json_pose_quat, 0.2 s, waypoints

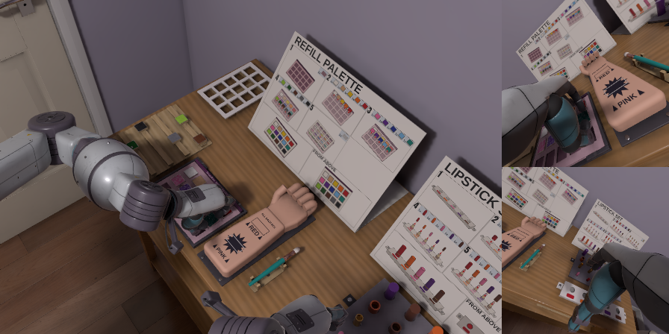R 626 -298 181, 0 0 -100, 100 0 0, 119, tips 21 -14 152, 30 130 154, 6 130 155. L 668 80 17, 13 10 -99, -99 -7 -13, 11, tips 25 -36 133, 26 -79 136, 9 -55 81. Camera 402 -493 1083, 33 49 -81, 83 -55 0
{"right": {"position": [0.626, -0.298, 0.181], "rotation": [0.000, 0.707, 0.707, 0.000], "gripper": 0.119, "thumb": [0.021, -0.014, 0.152], "index": [0.030, 0.130, 0.154], "middle": [0.006, 0.130, 0.155]}, "left": {"position": [0.668, 0.080, 0.017], "rotation": [0.078, -0.732, 0.676, -0.014], "gripper": 0.011, "thumb": [0.025, -0.036, 0.133], "index": [0.026, -0.079, 0.136], "middle": [0.009, -0.055, 0.081]}}

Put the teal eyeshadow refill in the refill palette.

{"right": {"position": [0.626, -0.299, 0.181]}, "left": {"position": [0.668, 0.080, 0.020], "gripper": 0.013, "thumb": [0.024, -0.034, 0.133], "index": [0.026, -0.081, 0.136]}}
